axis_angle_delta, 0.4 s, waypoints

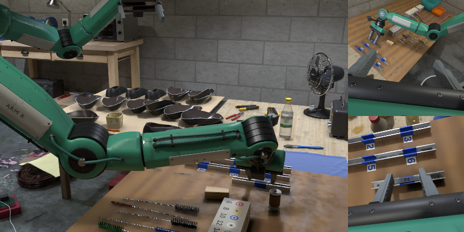R 801 -289 32, 40 52 -76, 79 -62 -1, 49. L 585 108 417, -5 -88 -47, -100 7 -2, 110. Camera 315 -1065 479, 29 91 -30, 95 -30 0

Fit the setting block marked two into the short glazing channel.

right rotation: -0.62 -0.39 -0.68 0.2; gripper: 3.9
left position: 0.0 0.0 0.0; rotation: 0.63 -0.74 0.24 0.1
